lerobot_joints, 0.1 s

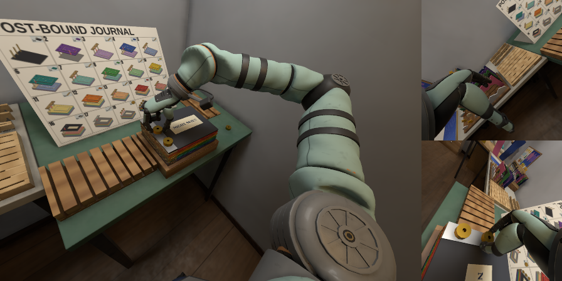R joints 106 93 -79 115 -77 61 139, 509 -217 116, -1 0 -100, 43 90 0, 10, tips 14 24 104, 13 56 105, 6 38 53. L joints 90 105 -30 134 132 -105 93, 431 270 233, 0 0 -100, -100 0 0, 81, tips 13 10 103, 18 -89 104, 3 -90 105. Torso joints 111. Base. Head -44 32. Camera 223 -63 412, 41 -59 -69, -66 -72 22
{"right_j1.pos": 105.8, "right_j2.pos": 93.0, "right_j3.pos": -78.8, "right_j4.pos": 115.2, "right_j5.pos": -76.7, "right_j6.pos": 61.5, "right_j7.pos": 139.3, "right_grip.pos": 13, "right_thumb_x.pos": 14.2, "right_thumb_y.pos": 24.0, "right_thumb_z.pos": 104.5, "right_index_x.pos": 13.0, "right_index_y.pos": 55.7, "right_index_z.pos": 105.3, "right_middle_x.pos": 5.7, "right_middle_y.pos": 38.1, "right_middle_z.pos": 52.7, "left_j1.pos": 90.3, "left_j2.pos": 105.1, "left_j3.pos": -29.9, "left_j4.pos": 133.6, "left_j5.pos": 131.5, "left_j6.pos": -105.4, "left_j7.pos": 92.5, "left_grip.pos": 100, "left_thumb_x.pos": 12.7, "left_thumb_y.pos": 10.3, "left_thumb_z.pos": 103.3, "left_index_x.pos": 17.8, "left_index_y.pos": -89.0, "left_index_z.pos": 104.3, "left_middle_x.pos": 3.4, "left_middle_y.pos": -89.5, "left_middle_z.pos": 105.2, "t1.pos": 110.9, "forward.pos": 0.0, "left.pos": 0.0, "turn_left.pos": 0.0, "pan.pos": -44.2, "tilt.pos": 31.5}

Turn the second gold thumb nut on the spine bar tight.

{"right_j1.pos": 105.8, "right_j2.pos": 93.1, "right_j3.pos": -78.8, "right_j4.pos": 115.3, "right_j5.pos": -76.6, "right_j6.pos": 61.5, "right_j7.pos": 139.1, "right_grip.pos": 0, "right_thumb_x.pos": 13.8, "right_thumb_y.pos": 25.4, "right_thumb_z.pos": 104.4, "right_index_x.pos": 12.8, "right_index_y.pos": 53.9, "right_index_z.pos": 105.2, "right_middle_x.pos": 5.7, "right_middle_y.pos": 37.7, "right_middle_z.pos": 53.1, "left_j1.pos": 90.3, "left_j2.pos": 105.1, "left_j3.pos": -29.9, "left_j4.pos": 133.7, "left_j5.pos": 131.6, "left_j6.pos": -105.4, "left_j7.pos": 92.6, "left_grip.pos": 100, "left_thumb_x.pos": 12.7, "left_thumb_y.pos": 10.3, "left_thumb_z.pos": 103.3, "left_index_x.pos": 17.8, "left_index_y.pos": -89.0, "left_index_z.pos": 104.3, "left_middle_x.pos": 3.4, "left_middle_y.pos": -89.5, "left_middle_z.pos": 105.2, "t1.pos": 111.0, "forward.pos": 0.0, "left.pos": 0.0, "turn_left.pos": 0.0, "pan.pos": -44.2, "tilt.pos": 31.5}
